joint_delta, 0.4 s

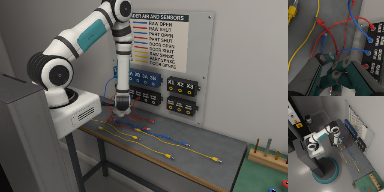R joints 9 56 132 -50 -52 64, 485 87 991, 52 53 -67, 83 -51 23, 15, tips 0 -9 147, -14 4 120, 15 22 108, -5 9 148, 20 7 92. Torso joints 933. Base. Camera -322 -642 1646, 73 51 -46, 55 -83 -4

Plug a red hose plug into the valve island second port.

R491488476467519535485t500503498i499501498m500500500r502496498l500500502 B500500500
